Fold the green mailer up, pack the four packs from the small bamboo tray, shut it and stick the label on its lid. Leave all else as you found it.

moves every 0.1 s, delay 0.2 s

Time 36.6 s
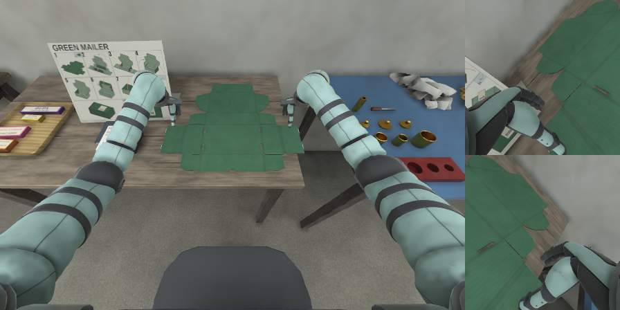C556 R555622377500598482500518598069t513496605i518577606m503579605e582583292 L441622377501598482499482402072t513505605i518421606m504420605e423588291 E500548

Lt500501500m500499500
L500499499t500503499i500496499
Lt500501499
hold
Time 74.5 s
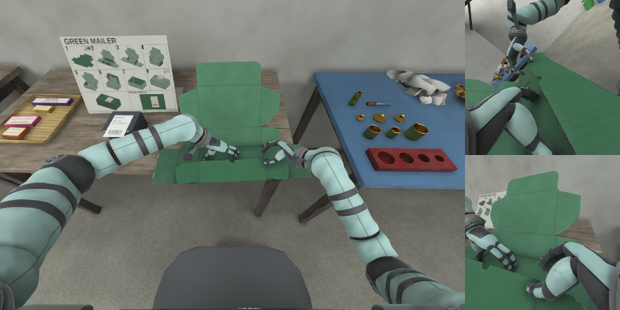C556 R528626334424565498495498600035t514516605i518563606m503563605e589616246 L489637339503600501400503491081t513522597i517400598m503399599e410582293 E500548

hold
R499504502 Lt501495502m503507503
hold
hold
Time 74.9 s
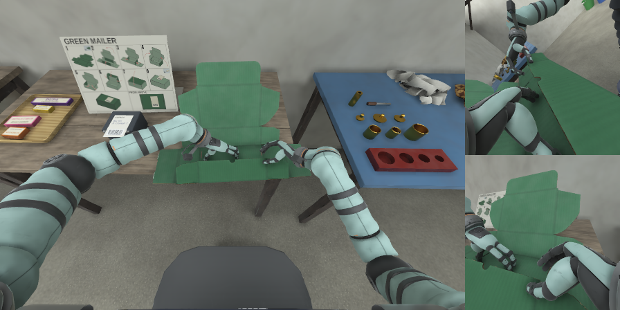C556 R528626334424565497495499600034t513516604i518563606m503563605e589616246 L489637339503600501400503491081t513522597i517400598m503400599e410582292 E500548

hold
Rt491514497 Lt502496503
R499504503 Lt503496503
hold
Rt491514496 Lt502495502
Lt502495502
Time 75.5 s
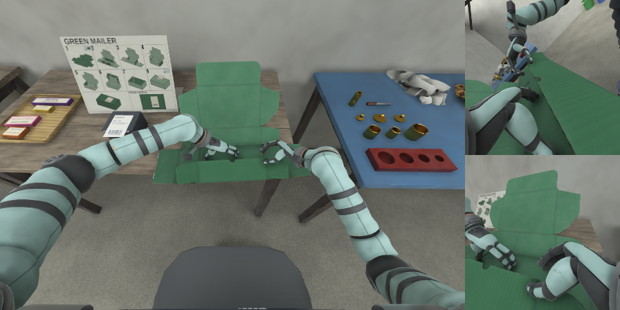C556 R528626335424565497495499600034t513516604i518563606m503563605e589616246 L489637339503600501400503491081t514522597i517400598m503400599e410582293 E500548

R499504502
Rt490514496 Lm504507503
R499504502501501499500 Lt501496502
hold
R499505502
Lm503506503
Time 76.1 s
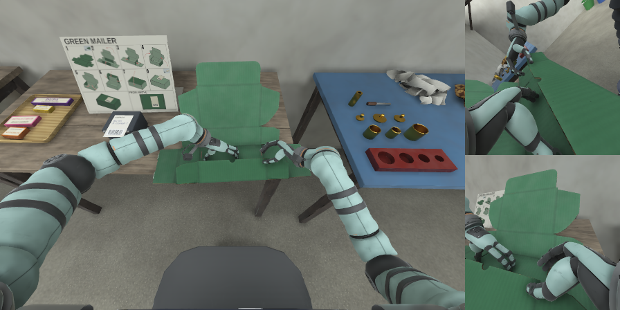C556 R528626335424565497496499600034t513516604i518563606m503563605e589616247 L489637339503600501400503491081t514522597i517400598m504400599e410582293 E500548

Lt501496502m502506502
R499505503
Lt501496502
Rt489515497 Lm501505502
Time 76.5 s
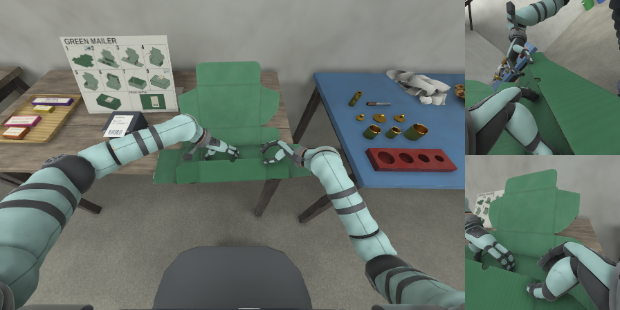C556 R528626335424565497496499600034t513516604i518563606m503563605e589616247 L489637339503600501400503491081t513522597i517400598m505400599e410582293 E500548

hold
Rt489515496 Lt501496502m500504502
R499506502
hold
R499506503
Lm500503503
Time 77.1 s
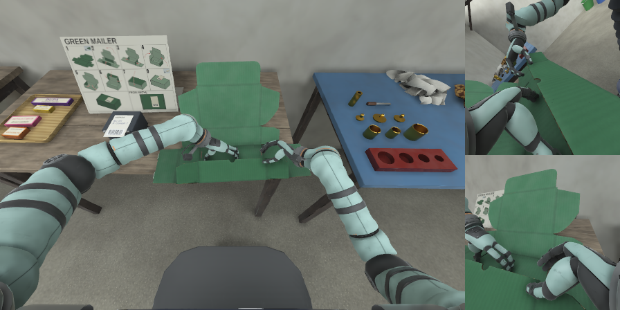C556 R528627335424565497496499600034t513516605i518563606m503563605e589616247 L489637339503600501400503491081t513522597i517400598m505400599e410582293 E500548

Rt488515496
Lt501496502m499503502
R499504500502500499500
R500494488506500501500e497505481
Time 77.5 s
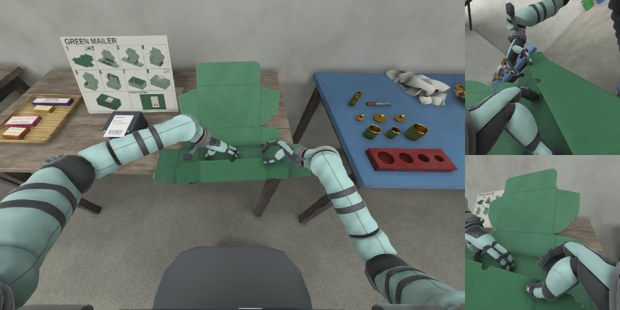C556 R528627335424565497496499600034t513516604i518563606m503563605e589616247 L489637339503600501400503491081t513521597i517400598m505400599e410582293 E500548

R501484476512499503500e498507466
R503484472516499503500t492508497e500505459 Lm498502502
R505489473518500503500t497502499
R507494475518499503500t499498500
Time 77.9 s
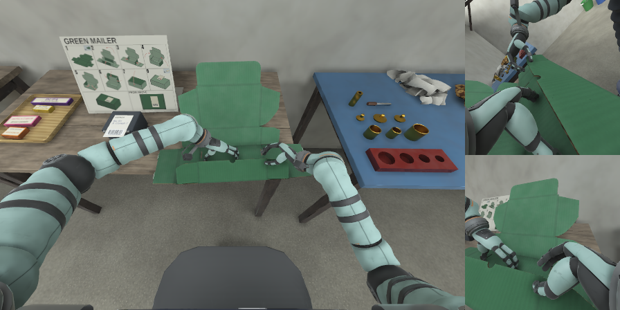C556 R529623329423564502496491600024t505526602i518563606m503563605e589617239 L489637338503600501400503492081t514522597i517400598m505400599e410582292 E500548

R508498479517499502500t500495501 Lm497502502
R509501485t502493502 Lt500496502m497501501
R510503490501500500500t507492502
R511505494492500498500t509492502 Lm496501501
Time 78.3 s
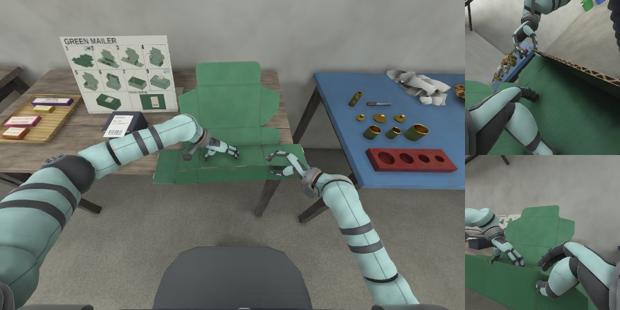C556 R531620319421559518495466594024t502527602i518563606m503563605e590617223 L489637338503600501400503492081t513522597i517400598m505400599e410582292 E500548

R511506498485500496500 Lt500496502
R511506500483500496500t504496501
R512507500483501496500
R512507500483501496500t501499500e514493515 Lt499496502m497501501
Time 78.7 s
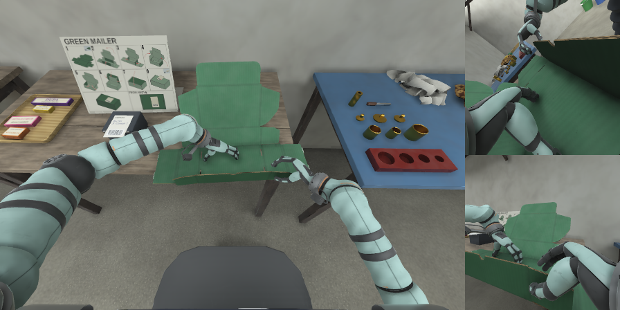C556 R536623316423563512495475597032t511518604i518563606m503563605e595615221 L489637338503600501400503492081t513522597i517400598m504400599e410582292 E500548

R511507500483500495500e515492518
R511506501483500495500e517489520 Lt499495502
R511506501484501496500
R507504500490500498500 Lt499495502m499502502
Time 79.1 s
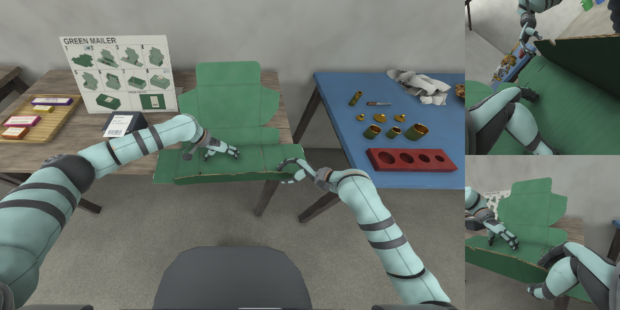C556 R541626315427568495495502600034t512516604i518563606m503563605e601611227 L489637338503600501400503492081t513522597i517400598m502399598e410582292 E500548

Lm500502502
Lt498495502
Lm501503502
R499498500501500500500
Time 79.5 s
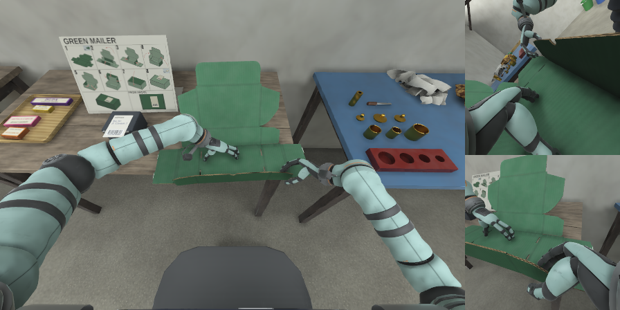C556 R545628315430569485496517598034t512516604i518563606m503563605e606608232 L489637338503600501400503491081t513522597i517400598m502398598e410582292 E500548

R495496498508500501500 Lt499495503
R491495496515499503500 Lm501504502
R489494495517499504500 Lm501504502
R489494496518499504500 Lm502504502
R489494496518499504500
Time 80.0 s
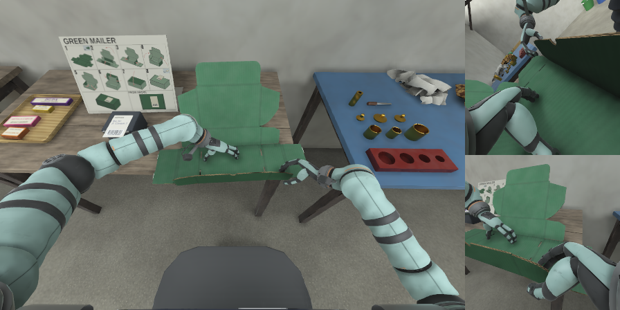C556 R542627314428569492495506600034t512516604i518563606m503563605e603610228 L489637338503600501400503491081t513522597i517400598m502398598e410582292 E500548

R489494496518499504500e481508479 Lt499495502
R489494495518499504500
R489495495518499504500 Lm502505502
R488495496518499504500
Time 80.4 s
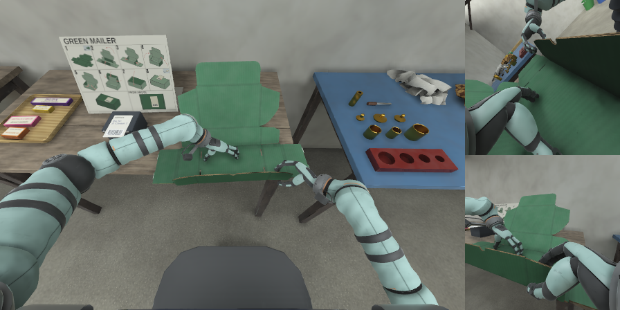C556 R538625313424564510493477597034t512516604i518563606m503563605e595614218 L489637338503600501400503491081t513522597i517400598m503398598e410582292 E500548

R488495496518499504500
R490495497518499503500e488504492 Lt500495503
R491495500515499503500 Lm503506503
R493493508504499501500
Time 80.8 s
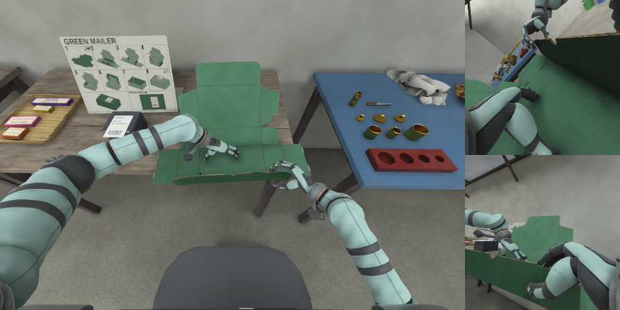C556 R532622312420555526494451587034t512516604i518563606m503563605e591615212 L489637338502600501400503491081t513522597i517400598m503398598e410582292 E500548

R494492516492499499500 Lt500495502
R497494518485500498500
R499497516482501498500
R499499516482501498500 Lm502507503
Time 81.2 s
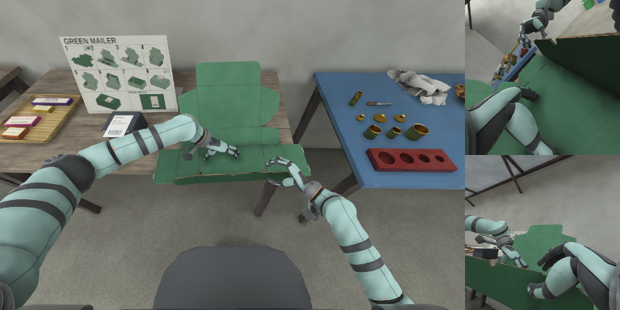C556 R530620314419550529495443582034t512516604i518563606m503563605e591616216 L489637338502600501400502491081t514522597i517400598m503398598e410582292 E500548

R499500517482501498500 Lt500496502
R499502519482501497500 Lt501496502
R499505521482501497500
R498508523484501497500 Lt502496502
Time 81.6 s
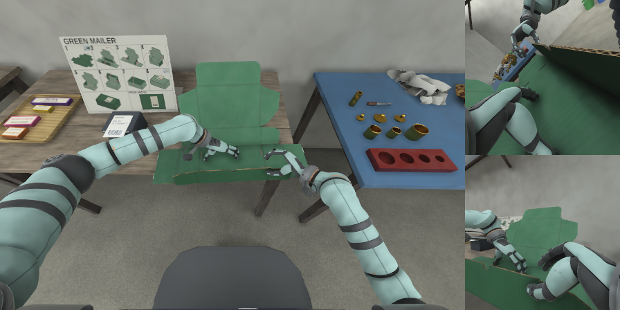C556 R529620322421559513494471595035t512515604i518563606m503563605e592617228 L489637338503600501400503491081t514522597i517400598m503398598e410582292 E500548

R498510523488500497500t500503501 Lm503508503
R499506514494500498500 Lt502496502
Rt500505500 Lt502496502
R499499500t500506500 Lt502496503
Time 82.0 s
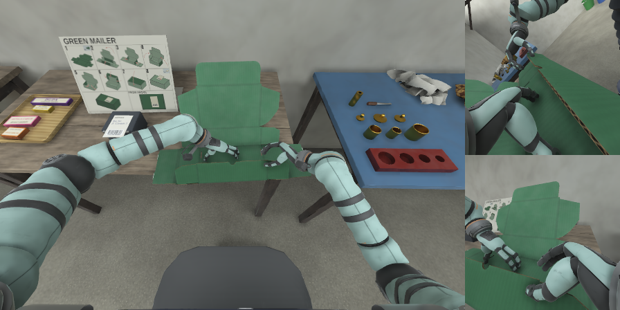C556 R528624331423564499494494600038t512513605i518563606m503563605e593615243 L489637338503600501400503491081t514522596i517400598m503398598e410582292 E500548

Rt500507499
R499500501 Lm502508504
R499502502499500500500t500507499 Lt502495502
R499504503t500506499 Lt501495502
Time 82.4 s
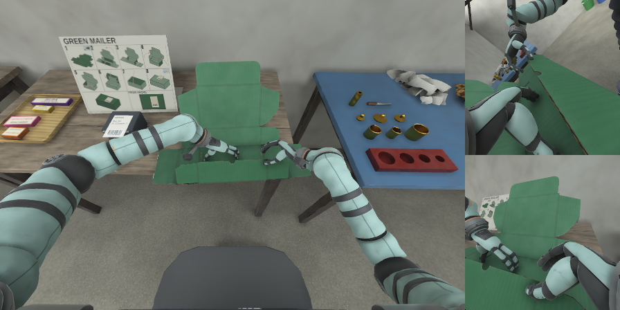C556 R528624333424565498494496600037t513514605i518563606m503563605e592614245 L489637338503600501400503491081t515523597i517400598m504399598e410582292 E500548

R500503503500501499500 Lm501507503
hold
R499500501500500500500t499506499 Lt500496502
Lm500507503
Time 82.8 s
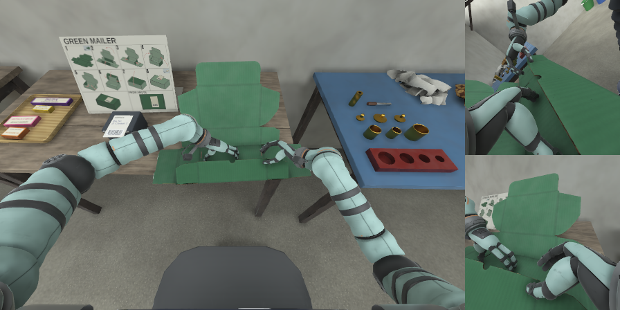C556 R528625334424565498494497600035t514515605i518563606m503563605e592614246 L489637338503600501400503491081t514522597i517400598m505400599e410582292 E500548

hold
Lt500496502
R499501502t498507498
Lm500506502
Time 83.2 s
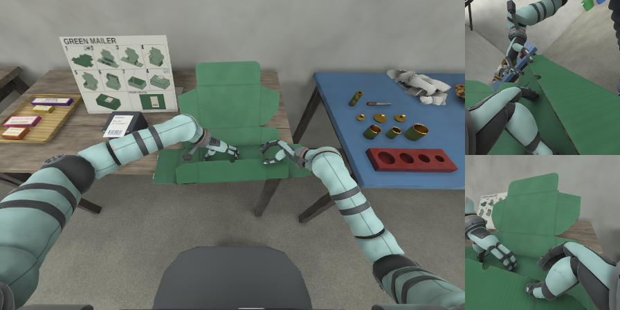C556 R528625334424565497494497600035t514515605i518563606m503563605e592614246 L489637338503600501400503491081t514522597i517400598m504400599e410582292 E500548

Lt500496502
Rt497508499
Lm499506502
hold
R500501502t497509499 Lt500496502
hold
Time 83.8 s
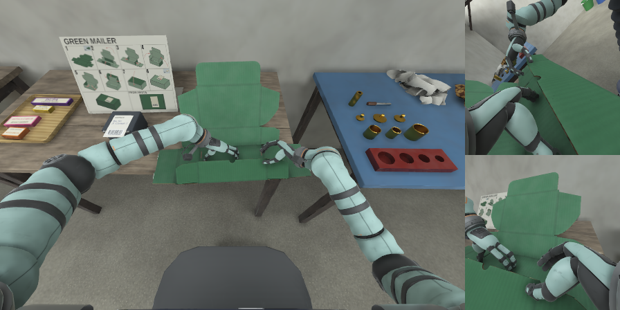C556 R528626334424565497494497600036t514515604i518563606m503563605e592614247 L489637338503600501400503491081t514522597i517400598m504400599e410582292 E500548

Lt499496502
R499501501500500499500t496509499
R499501502t496510499e496502500
Lm499506503
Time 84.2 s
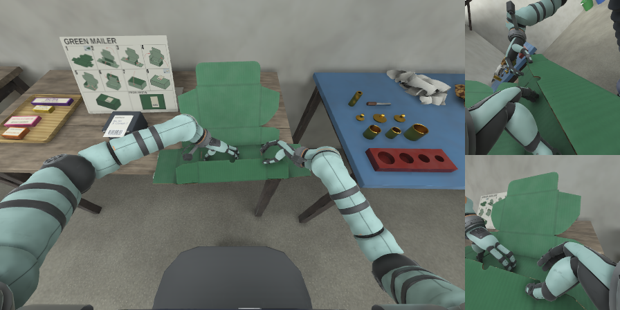C556 R528626334424565497494497600036t514515604i518563606m503563605e592614247 L489637338503600501400503491081t513522597i517400598m504400598e410582292 E500548

hold
Rt495510498 Lm500505503
R499502502 Lt500495502
Rt495511498
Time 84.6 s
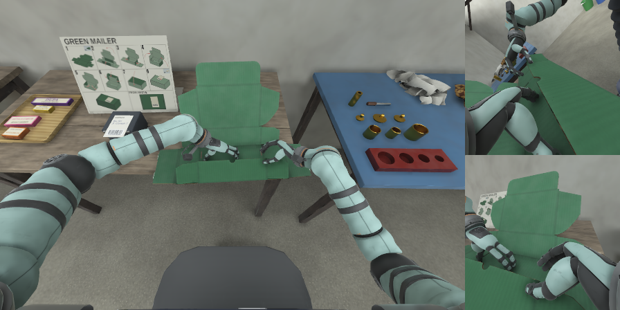C556 R528626335425566497494498600035t514515605i518563606m503563605e591615247 L489637338503600501400503491081t513522597i517400598m503400598e410582292 E500548

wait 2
Rt494511498 Lt500496502
R499502502
Lt501496502
Rt494512497
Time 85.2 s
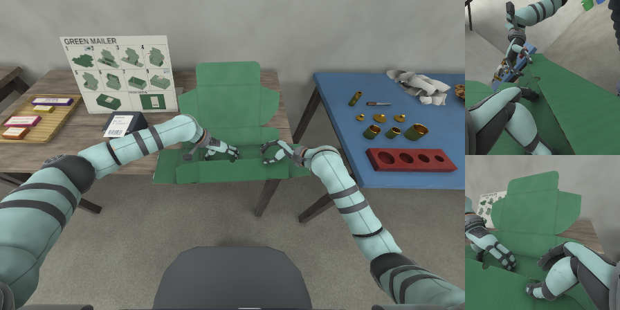C556 R528626335425566497494498600035t514515605i518563606m503563605e591615247 L489637339503600501400503491081t513522597i517400598m503399599e410582292 E500548

R500502502 Lt502496502
hold
R499503503 Lt502496502
Rt493511498 Lt502496502
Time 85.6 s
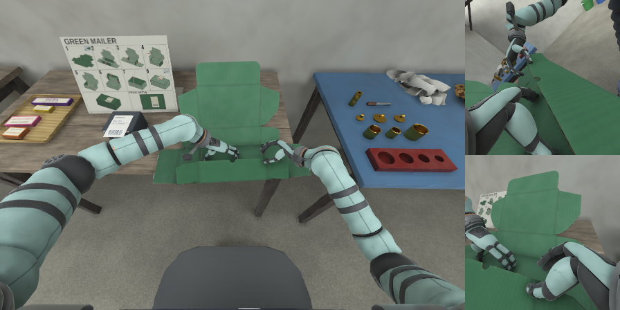C556 R528626335425566497494498600035t514516604i518563606m503563605e591615247 L489637339503600501400503491081t513522597i517400598m503399599e410582292 E500548

hold
Lt503496502
hold
R499503502t493512497
hold
R499503502
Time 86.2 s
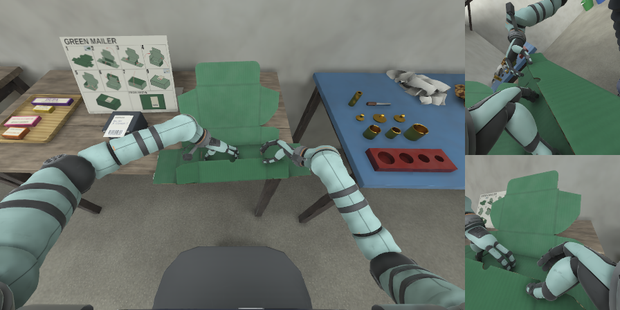C556 R528626335425566497494498600035t513516604i518563606m503563605e591615248 L489637339503600501400503491081t513522597i517400598m503399599e410582292 E500548

hold
hold
R500504502
Rt492513498
R499504503
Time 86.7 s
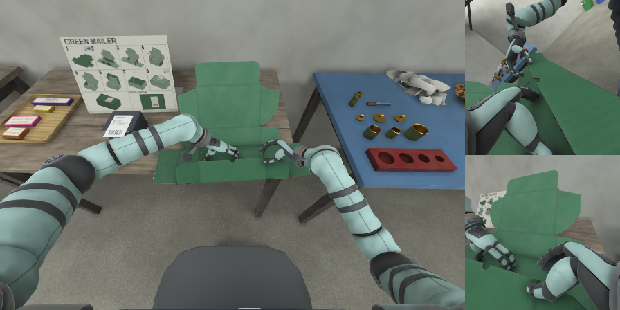C556 R528626335425566497494498600035t513515604i518563606m503563605e591615248 L489637339503600501400503491081t513522597i517400598m503399599e410582293 E500548

Lm501506502
R499504502500500499500t492513497
hold
R499504502t491514497
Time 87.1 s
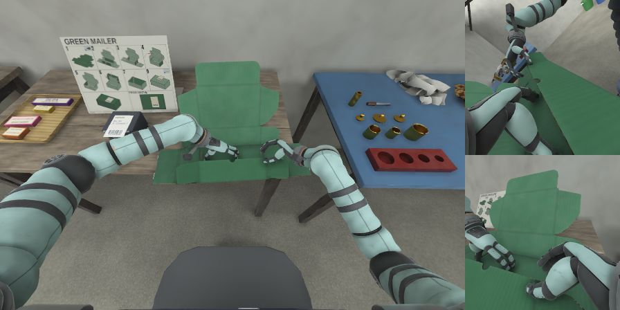C556 R528627336425566496494499600035t514515605i518563606m503563605e591615248 L489637339503600501400503491081t513522597i517400598m503399599e410582293 E500548

hold
hold
Rt491514496
R499505503 Lm502506503
hold
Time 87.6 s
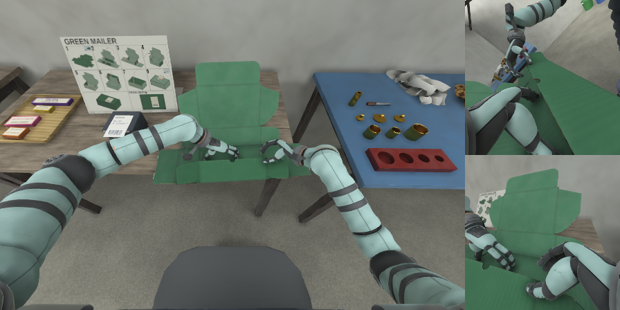C556 R528627336425566496494499600035t514515605i518563606m503563605e591614249 L489637339503600501400503491081t513522597i517400598m503399598e410582293 E500548

Rt490514496
Rt490515496
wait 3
R500493488506500501500
R501483474512500503500t489516496
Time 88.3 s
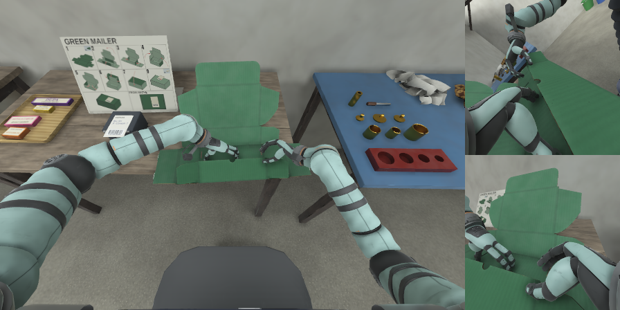C556 R528627336425566496494499600035t514515604i518563606m503563605e591614249 L489637339503600501400503491081t513522597i517400598m503399599e410582293 E500548

R504483471516500504500
R506488473517500504500t498503499
R507494476518499503500t500499500
R508498479517499502500t501495501e503498465 Lm500506503
